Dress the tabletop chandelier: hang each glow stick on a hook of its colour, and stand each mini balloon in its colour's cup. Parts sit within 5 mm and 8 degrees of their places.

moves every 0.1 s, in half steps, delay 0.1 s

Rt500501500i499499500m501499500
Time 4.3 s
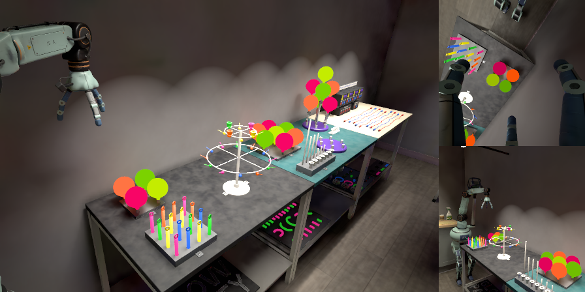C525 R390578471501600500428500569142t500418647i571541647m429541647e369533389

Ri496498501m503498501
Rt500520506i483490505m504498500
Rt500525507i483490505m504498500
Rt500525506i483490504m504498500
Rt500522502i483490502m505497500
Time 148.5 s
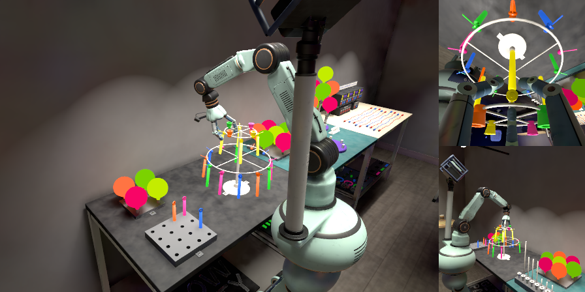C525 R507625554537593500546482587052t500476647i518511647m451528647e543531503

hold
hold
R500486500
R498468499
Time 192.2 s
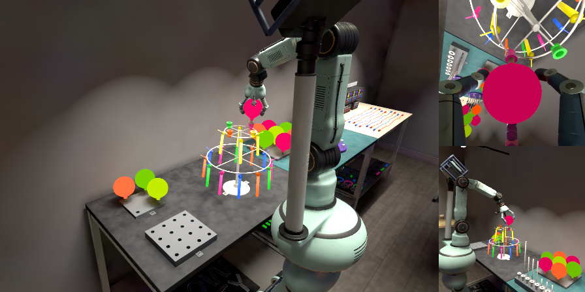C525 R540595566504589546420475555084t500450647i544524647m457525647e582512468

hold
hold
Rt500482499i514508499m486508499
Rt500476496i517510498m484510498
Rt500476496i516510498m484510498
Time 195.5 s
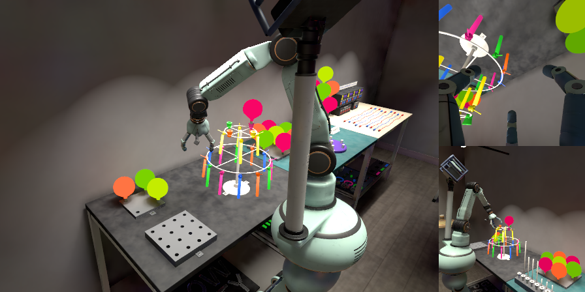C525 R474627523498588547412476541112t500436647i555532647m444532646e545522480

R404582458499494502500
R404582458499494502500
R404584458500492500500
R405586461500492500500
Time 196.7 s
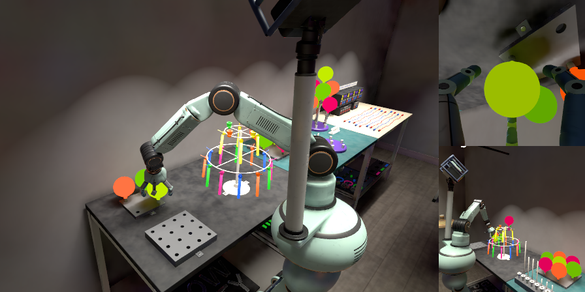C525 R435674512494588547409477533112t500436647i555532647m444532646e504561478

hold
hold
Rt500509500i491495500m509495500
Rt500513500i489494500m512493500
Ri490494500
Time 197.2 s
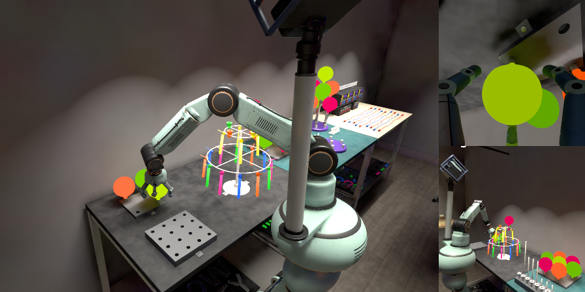C525 R435675513494588547409476533108t500438647i554531647m446531646e503562479

Rt500506500
hold
Rt500507499i496498499m503498500
Rt500509498i494497499m505497501
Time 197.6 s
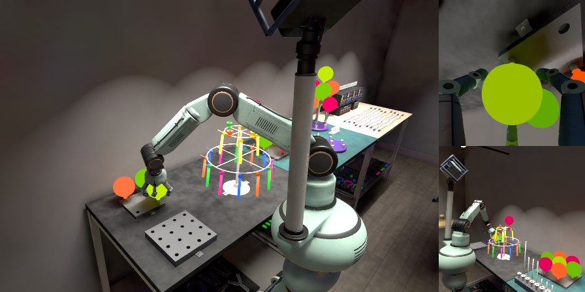C525 R435675513494588547409476533089t500448647i546526647m455526646e503562479

Rt500511497i493496498m506496500
Ri492494498m507495500
Rt500508500i492492499m508493500
Rt500506501i492491499m509492499
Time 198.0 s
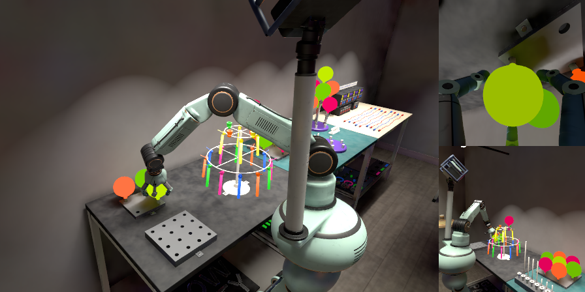C525 R435675513494588547409476533086t500452645i544527646m455527647e503562479

hold
R500498500
R500490500
R500478500
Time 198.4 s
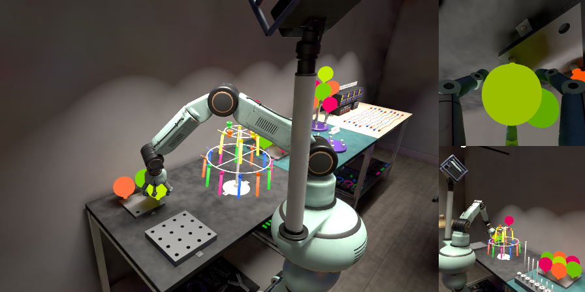C525 R435675513494588547409476533085t500450647i544524646m456525647e503562479

R503470500
R507468501
R523460504500498500500
R546450508500496500500
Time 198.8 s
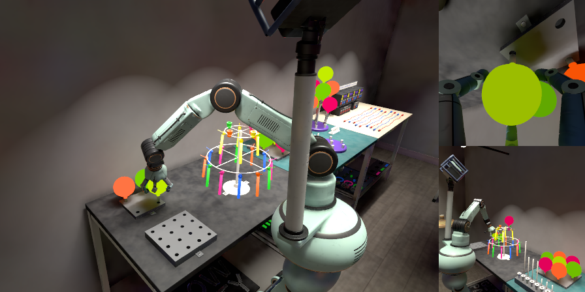C525 R436668513494588547409476533085t500450647i544524646m456525647e507556479

R569432511500494500500
R584422516500494500500
R592414518498494499500
R594414516500492497500
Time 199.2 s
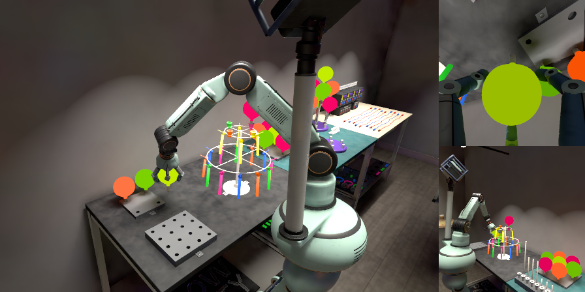C525 R449655515491588546407476529084t500450647i544524646m456525647e518541480

R594414516501492498500
R595414518501492498500
R597414519500492497500
R597414519498492499500
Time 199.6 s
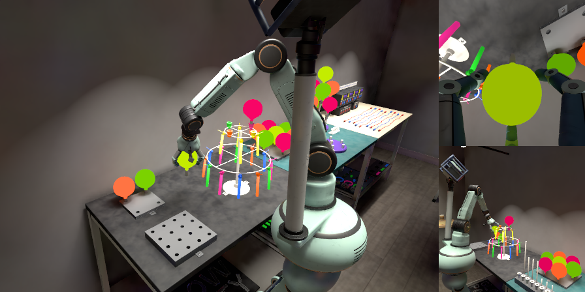C525 R473634519488588546405476522084t500450647i544524646m456524647e548520479

R595416520498492499500
R595416520501492498500
R597418522501492498500
R598418523500492497500
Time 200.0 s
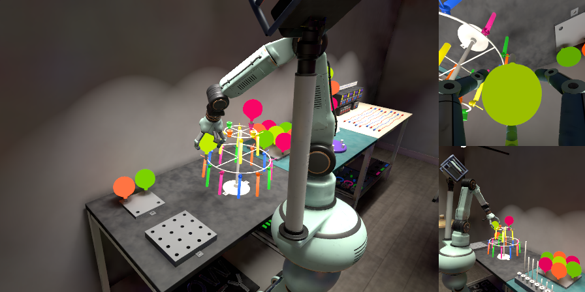C525 R494615523484588545404475515084t500450647i544524646m456524647e577513473

R598418523500492497500
R599420526500490500500
R599424529500490500500
R602430531501490498500
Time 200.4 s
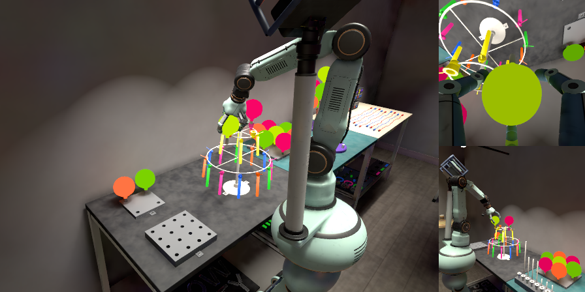C525 R513600527482588543403475509084t500450647i544524646m457524647e596513463

R601442536501486498500
R593456539501486498500
R571480537501490498500
R547500532501494498500
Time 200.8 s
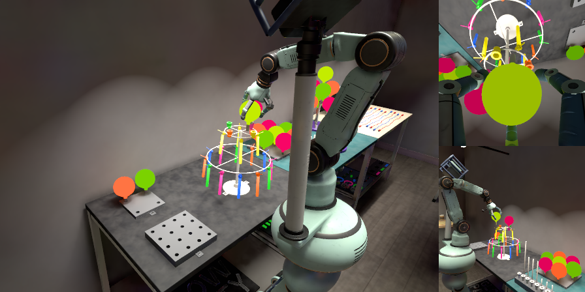C525 R537587535477588542403475498084t500450647i544524646m456524647e602517440

R520516522500496497500
R505524512
R500518506
hold
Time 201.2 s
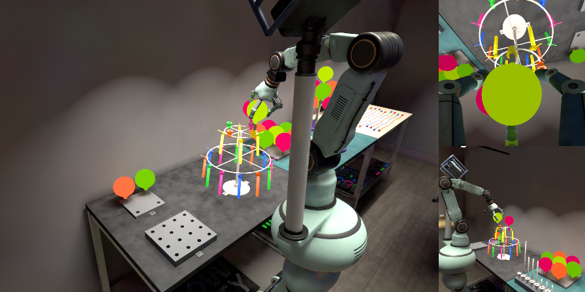C525 R541590539477588540403476495084t500450647i544524646m456524647e598516440

hold
R497500500
R495502503501502498500
R496504505503502497500
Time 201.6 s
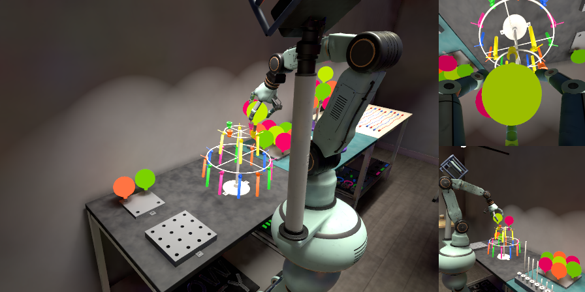C525 R541591539477588541403477496084t500450647i544524646m456524647e598516441

R496506505
R496506505
R499506504
R500506503
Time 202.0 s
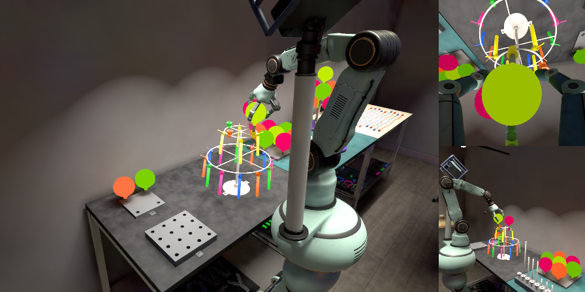C525 R540592540478588542403478496084t500450647i544524646m456524647e598516443

R500508500498500499500
R500512500
R500514500
R501514498
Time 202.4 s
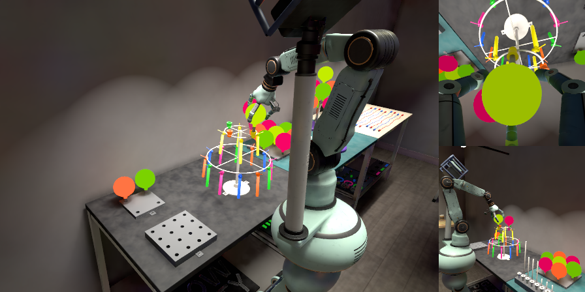C525 R540595540479589541402478496084t500450647i544524646m456524647e597515444

R501510498
R500506500
hold
hold
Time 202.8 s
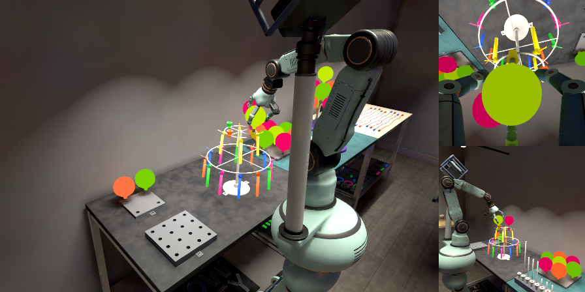C525 R540597540479589541402478496084t500450647i544524646m456524647e597515444

hold
Rt500484499i513508499m487508499
Rt500478497i516509498m484509498
Rt500476496i516509498m484510498
Rt500492499i508505499m492505499
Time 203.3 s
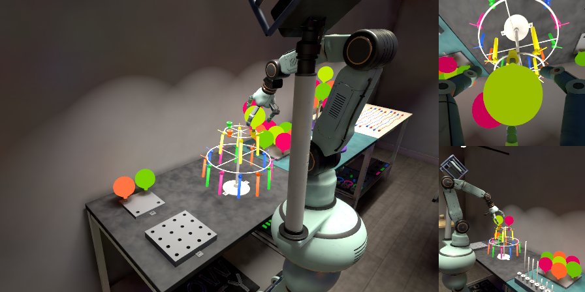C525 R540597540479589541402478496112t500433645i555531645m445531646e597515444

Rt500504502i500501502m500500501
Rt500509503i496499502m504498501
Rt500507502m504498501
hold
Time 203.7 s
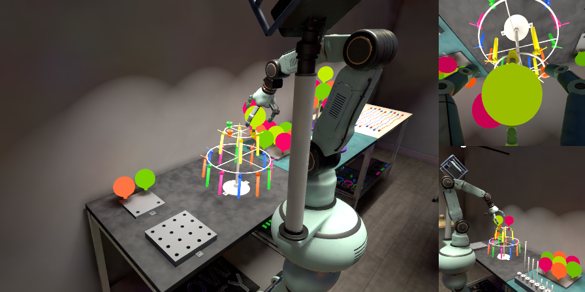C525 R540597540479589541402478496116t500434646i557533646m443532646e597515444

hold
hold
hold
R502486494
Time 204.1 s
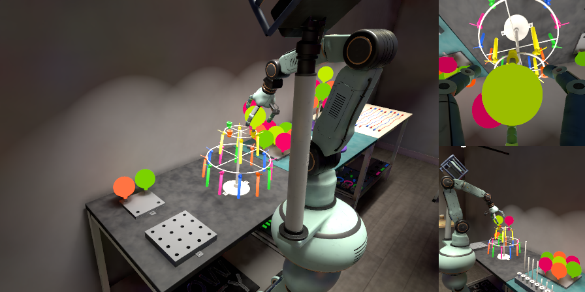C525 R540597540479589541402478496112t500436647i556532646m444532646e597515444

R506470490
R510452482
R509444477
R499456467
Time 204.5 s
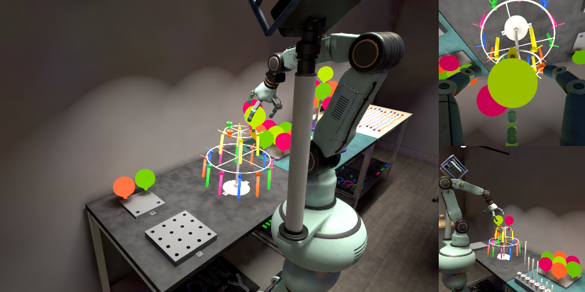C525 R542589537479588541402478496112t500436647i556532646m444532646e600517440

R482482456
R461514441500498500500
R442540430500496500500
R422558434497494500500
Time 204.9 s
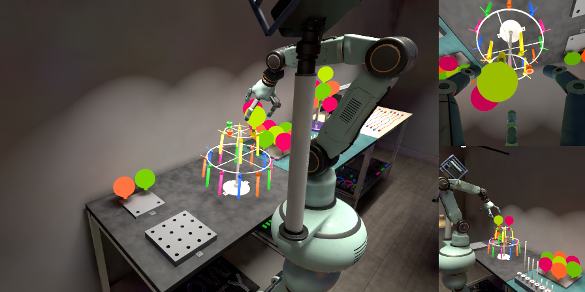C525 R536587526479588542402479496112t500436647i556532646m444532646e610519440

R406566450497494500500
R398572466499492502500
R394574476499490502500
R394572483499490502500
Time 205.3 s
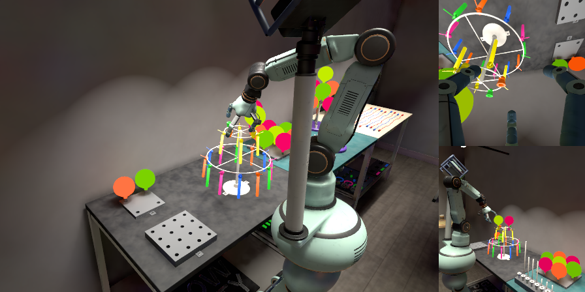C525 R512603516476588540403479490112t500436647i556532646m444532646e602513464

R391572492499488502500
R392572500499488502500
R393572506499488502500
R392570510499488502500
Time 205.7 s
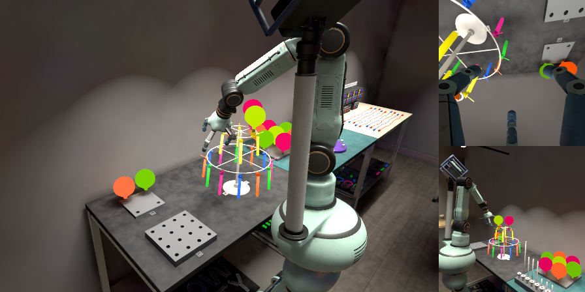C525 R491617515474589538404479483112t500436647i556532646m445532646e580512472

R392570513499488502500
R392570516500488503500
R392570519500488503500
R393568522500488503500
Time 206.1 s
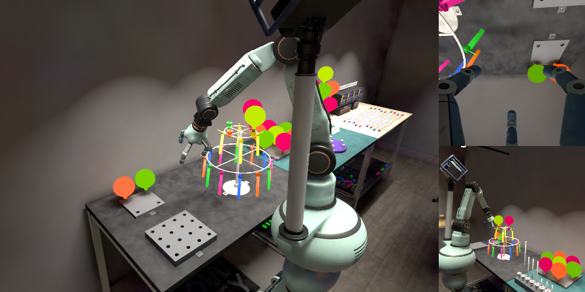C525 R467632518470589535406478474112t500436647i556532646m445532646e553519480

R390568525500488503500
R390568528500488503500
R392570529500488503500
R393570530500490503500
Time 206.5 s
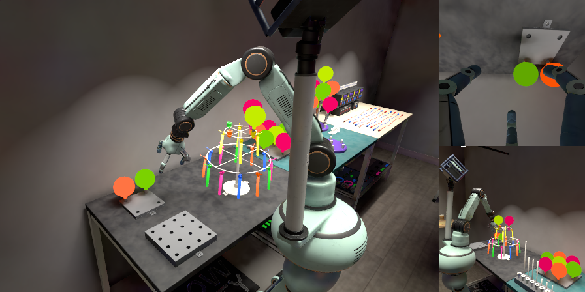C525 R440649522466589532409478465112t500436647i556532646m445532646e525537487

R398570531500490503500
R416570531500490503500
R436572529
R460568526500498503500
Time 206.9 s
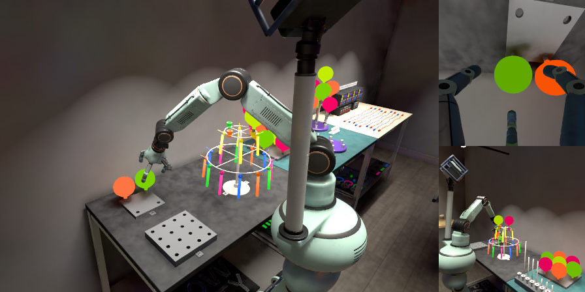C525 R422662527464589529411477459112t500436647i556532646m445532646e513551490

R476560522
R484548518
R490534512
R496518507
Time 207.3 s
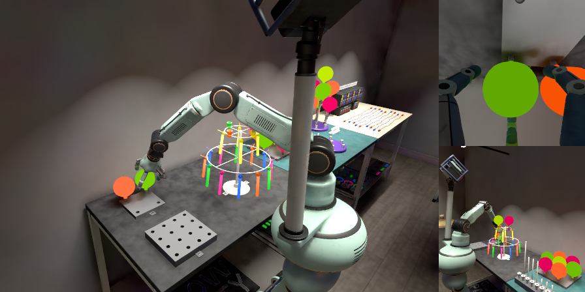C525 R417674531463588529412477459112t500436647i556532646m445532646e506564493

R499506504500500500500
hold
R502500501
Rt500510499i491495500m509495500
Rt500513500i488493500m512493500
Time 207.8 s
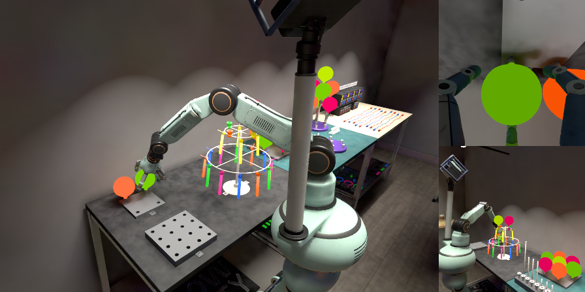C525 R416675531463588529412477459112t500436647i556532646m445532646e505566494

Rt500512499
Rt500506500
Rt500504500
Rt500507500i495497501m504498501
